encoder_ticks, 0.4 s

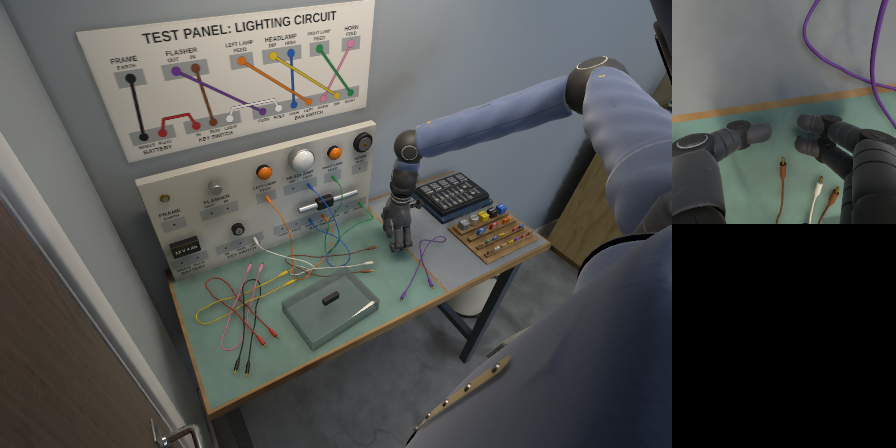R joints 89 59 -119 100 -60 -6 -29, 685 -474 14, 1 0 -100, -93 36 -1, 27, tips 0 -26 159, 15 24 160, -15 24 160. Torso joints 871. Base. Camera 110 247 912, 57 -47 -68, -62 -79 3
3058,2717,691,3182,1369,1978,1713,27,0,-26,159,15,24,160,-15,24,160,871,0,0,2048

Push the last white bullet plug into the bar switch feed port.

3066,2709,715,3209,1335,2006,1988,31,0,-28,159,15,26,160,-15,27,160,867,0,0,2048
